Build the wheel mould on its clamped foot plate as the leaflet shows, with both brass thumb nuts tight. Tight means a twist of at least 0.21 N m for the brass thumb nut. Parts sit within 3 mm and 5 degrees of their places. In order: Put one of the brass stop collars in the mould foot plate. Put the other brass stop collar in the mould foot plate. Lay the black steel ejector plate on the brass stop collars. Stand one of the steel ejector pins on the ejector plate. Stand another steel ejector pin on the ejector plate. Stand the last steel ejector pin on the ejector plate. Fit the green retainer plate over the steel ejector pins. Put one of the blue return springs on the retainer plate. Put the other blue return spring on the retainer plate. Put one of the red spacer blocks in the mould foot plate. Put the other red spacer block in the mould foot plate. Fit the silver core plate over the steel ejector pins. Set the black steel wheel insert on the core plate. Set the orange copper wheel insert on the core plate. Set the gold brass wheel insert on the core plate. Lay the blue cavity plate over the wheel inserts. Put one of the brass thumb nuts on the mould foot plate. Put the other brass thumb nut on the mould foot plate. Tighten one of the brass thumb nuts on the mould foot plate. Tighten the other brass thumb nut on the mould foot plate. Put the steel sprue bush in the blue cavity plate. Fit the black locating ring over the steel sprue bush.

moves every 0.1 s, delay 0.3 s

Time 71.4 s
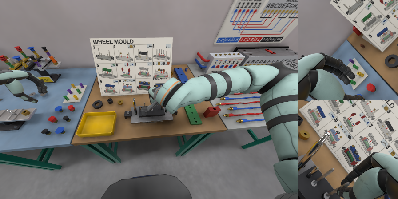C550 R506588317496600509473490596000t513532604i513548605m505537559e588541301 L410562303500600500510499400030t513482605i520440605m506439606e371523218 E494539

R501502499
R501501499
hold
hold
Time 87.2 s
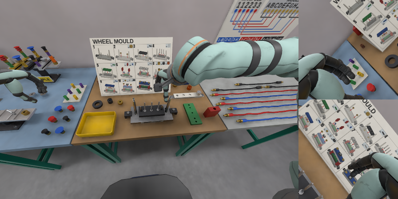C550 R514568317498600504473496596081t512491604i518588605m505582606e597526293 L410562303500600500510500400030t513482605i520440605m506439606e371522217 E494539

R515499499500491500500
R523500500500487500500i500495500m500495500
R527501500499484500500i500496500m500496500
R528501499499483500500t500503500i500499500m500498500
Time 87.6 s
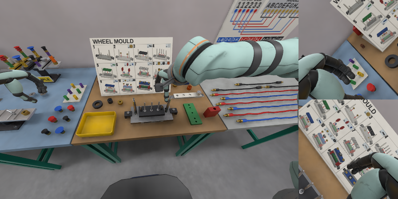C550 R516569317498600503469496595077t513496605i520585606m505585605e602528291 L410562303500600500510499400030t513482605i520440605m506439606e371523217 E494539

R528501499500482500500t500499500i500499500m500498500
R528502500500482499500t500499500
R527504500500482499500t500499500
R527506500500482500500
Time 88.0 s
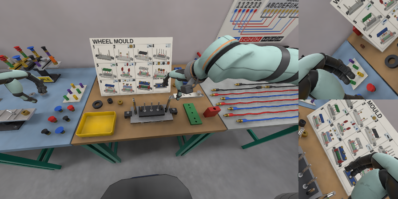C550 R526569318497600502449497586069t513499604i520580606m505581605e612531283 L410562303500600500510500400030t513482605i520440605m506439606e371523217 E494539

R527507500499483500500
R526508500500483499500
R525510500500482499500
R523512500500482499500
